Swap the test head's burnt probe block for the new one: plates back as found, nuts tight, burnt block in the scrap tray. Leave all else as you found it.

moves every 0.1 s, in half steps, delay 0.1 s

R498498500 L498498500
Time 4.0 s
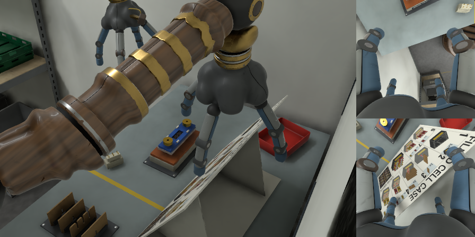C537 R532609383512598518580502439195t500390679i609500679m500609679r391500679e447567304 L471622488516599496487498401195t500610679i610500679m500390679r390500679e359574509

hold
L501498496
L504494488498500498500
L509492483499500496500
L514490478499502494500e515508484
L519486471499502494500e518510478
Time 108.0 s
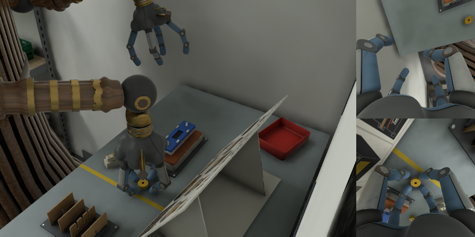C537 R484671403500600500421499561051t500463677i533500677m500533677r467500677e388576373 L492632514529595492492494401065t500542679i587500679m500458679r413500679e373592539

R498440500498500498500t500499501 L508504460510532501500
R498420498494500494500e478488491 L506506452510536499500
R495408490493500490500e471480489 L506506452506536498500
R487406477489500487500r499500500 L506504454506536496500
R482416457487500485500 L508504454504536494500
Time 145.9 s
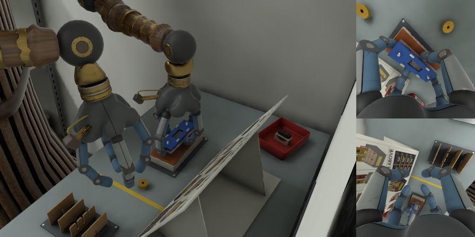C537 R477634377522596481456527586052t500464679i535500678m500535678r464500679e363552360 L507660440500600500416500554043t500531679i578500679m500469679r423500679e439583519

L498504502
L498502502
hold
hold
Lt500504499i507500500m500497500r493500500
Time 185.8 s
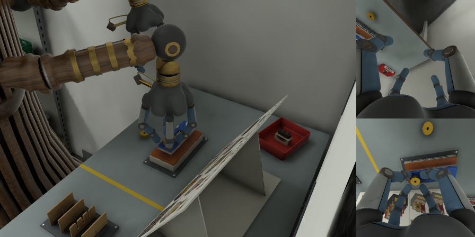C537 R500653429500600500598500518039t500471678i530500679m500529679r470500679e399590405 L488632511529595490420530552065t500542679i587500679m500458679r413500679e370591540

R498498500500428500500
R498500502500446500500
R498504502500462500500
R498504500500478500500
R498500500
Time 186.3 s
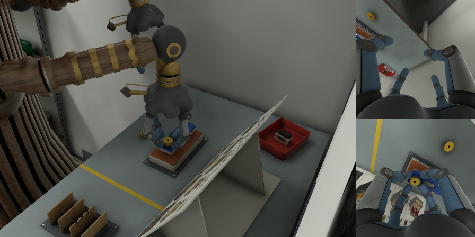C537 R500654429500600500575500567039t500471678i530500679m500529679r470500679e401589400 L488632511529595490420530552065t500542679i587500679m500458679r413500679e370591540

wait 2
Rt500502500i497500499m500498500r503500500
Rt500507500i491500499m500492500r508500500
Rt500511500i488500500m500489500r512500500
Rt500506501i495500500m500495500r505500500
Rt500502498i496500497m500496497r505500497
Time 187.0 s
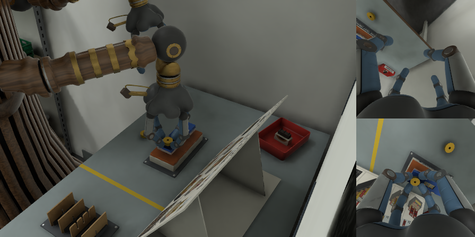C537 R500654429500600500574500567027t500477679i523500679m500523679r476500679e401589400 L488632511529595490420530552065t500542679i587500679m500458679r413500679e370591540

Rt500504496i493500495m500493495r509500494
R498500502500502500500i494500496m500494496r508499495
R498498502500516500500i496501498m500495498e500500498
R498496502500534500500t500503498r506499497
R498496502500564498500
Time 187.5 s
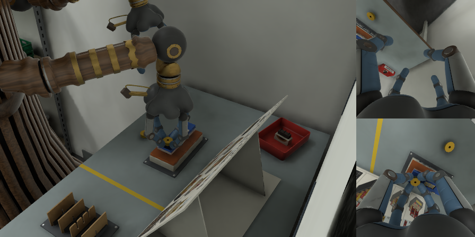C537 R500654429499600500579501561024t500478678i521500677m500521678r478500678e401589400 L488632511529595490420530552065t500542679i587500679m500458679r413500679e370591540

R498496502500590498500t500504498r507499496
R498496502500600500500i494500497m500494497r508499496
R498496502500602500500t500505498i493500497m500492496r510499495
R498496502500602500500i492500496
R496496502500602500500
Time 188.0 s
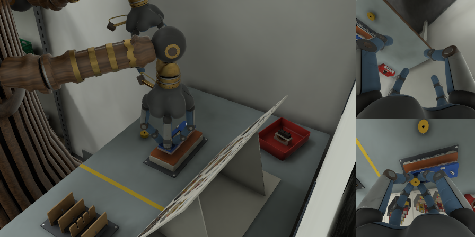C537 R500654429500600500599500489023t500478677i521500677m500521678r478500678e398590407 L488632511529595490420530552065t500542679i587500679m500458679r413500679e370591540

R496496502500602500500
R498496502500602500500e499502520
R498496502500602500500r510498495
R496496502500602500500
R496496504500602500500m499492496
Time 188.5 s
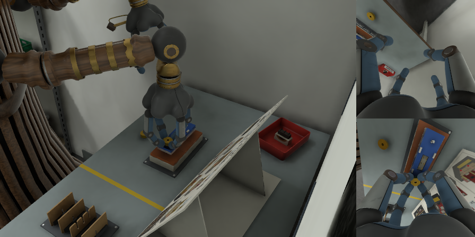C537 R500654429500600500546500411023t500479677i520500677m500521678r478500678e397591414 L488632511529595490420530552065t500542679i587500679m500458679r413500679e370591540

R496496504500594500500t500505497
R496496504500558500500
R496496504500520500500m498491495
hold
hold
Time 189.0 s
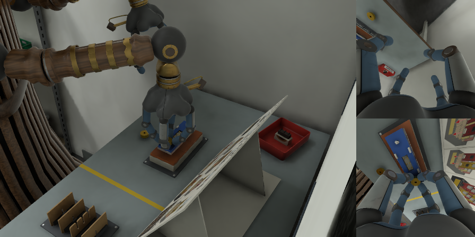C537 R500654429500600500483500402023t500479677i521500678m501521678r479501678e397591419 L488632511529595490420530552065t500542679i587500679m500458679r413500679e370591540

R498496504500542500500
R498496504500586500500
R496496504500602500500
R496496504500596500500
R498496504500560500500i492503496m495491496r509495495
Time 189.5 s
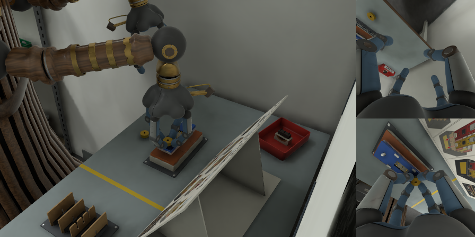C537 R500654429500600500430500429023t500479677i522498678m502522678r479502678e396591424 L488632511529595490420530552065t500542679i587500679m500458679r413500679e370591540

hold
R496498502500502500500i491506495m496490495
Rt500503499i490506495m498490495r507499497
Rt500502499i493504496m499492496r505500497
Rt500501500i497501499m500497499r502500499
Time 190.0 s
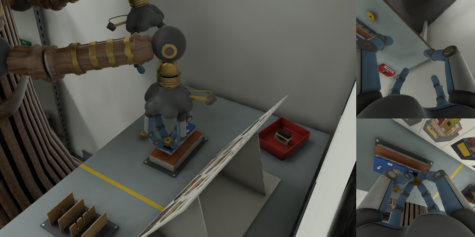C537 R500654429500600500418500442022t500480677i522498678m499522678r480499677e396591425 L488632511529595490420530552065t500542679i587500679m500458679r413500679e370591540

Rt500500499i500498500m500501500r499500500
Rt500499500i501498500m500502500r499500500
Rt500498500i502499500m500502500r498500500
Rt500497500i502499500m500503500r497500500
Rt500494500i506500499m500506500r493500500
Rt500491501i510501500m500509500r490501501
Rt500492502i508502501r491501502
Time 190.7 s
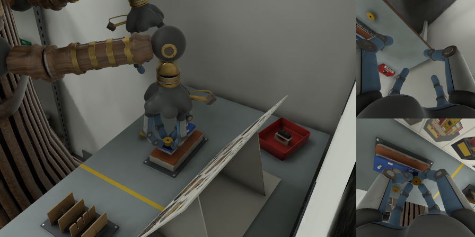C537 R500654429500600500419500442031t500475677i526497678m500526678r476499677e396591425 L488632511529595490420530552065t500542679i587500679m500458679r413500679e370591540

Rm500505501
R498494500t500497501r497501501
R498476500i500501500r498500500
R498458502500498500500i500501500
R491456512500492498500r499500500
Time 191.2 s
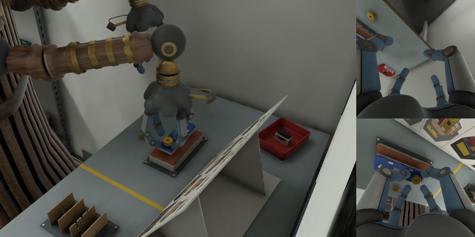C537 R500652429500600500419500442047t500467679i534499679m500533679r467500679e396591425 L488632511529595490420530552065t500542679i587500679m500458679r413500679e370591540

R479466527502484496500e481496487
R464478548502474494500
R451488564502468494500
R444496573502466494500
R444504577502464492500
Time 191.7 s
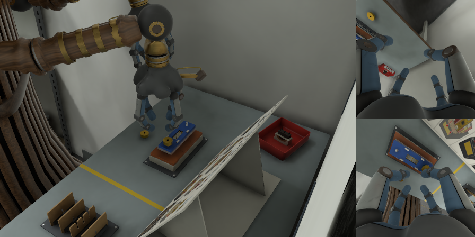C537 R493644439504600502431504428047t500466679i534500679m500533679r467500679e389589422 L488632511529595490420530552065t500542679i587500679m500458679r413500679e370591540

R450516570502466492500
R457528558502470492500
R472536535502476494500
R487534515502484496500
R494522504502492498500
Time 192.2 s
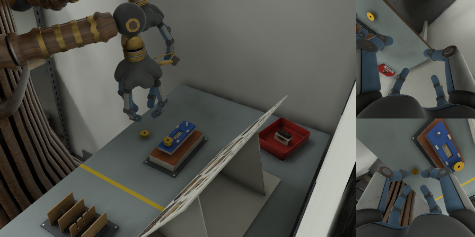C537 R481649456510599504455508411047t500466679i534500679m500533679r467500679e377585416 L488632511529595490420530552065t500542679i587500679m500458679r413500679e370591540

hold
hold
R500498500
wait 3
R500500498
hold
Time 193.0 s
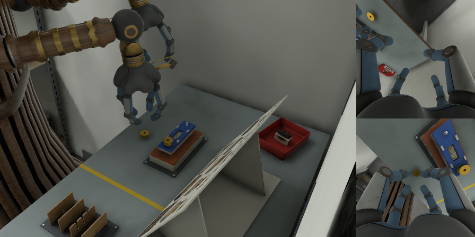C537 R481652456510599506458509410047t500466679i534500679m500533679r467500679e376584416 L488632511529595490420530552065t500542679i587500679m500458679r413500679e370591540

R500498500
hold
hold
R498518500496488504500
R498538500492476508500
R498548498492470510500e537512488
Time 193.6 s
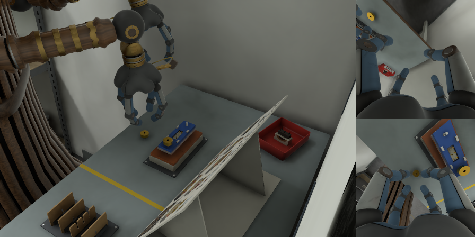C537 R481655456508600504464507407047t500466679i534500679m500533679r467500679e380586415 L488632511529595490420530552065t500542679i587500679m500458679r413500679e370591540

R498546500494470510500
R498538500496478508500
R500530498496488506500
R498524500
R496520502500498500500
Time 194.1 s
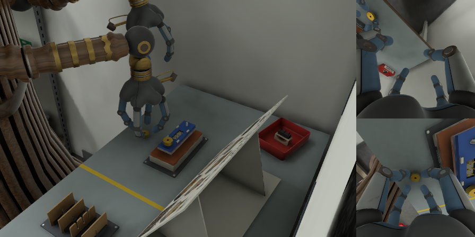C537 R481666456500600499483499401047t500466679i534500679m500533679r467500679e386588414 L488632511529595490420530552065t500542679i587500679m500458679r413500679e370591540

R498518500
R498516500
R498510500
hold
hold
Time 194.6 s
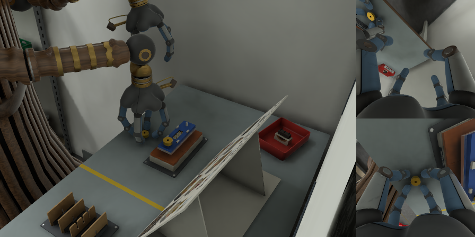C537 R481670456500600500483500401047t500466679i534500679m500533679r467500679e386588414 L488632511529595490420530552065t500542679i587500679m500458679r413500679e370591540

hold
Rt500506500i494500500m500495500r505500500
Rt500511500i488500500m500489500r511500500
Rt500512500i487500500m500488500r512500500
Rt500511500i488500500m500487500r512500500
Rt500503499i495500498m500495498r504500498
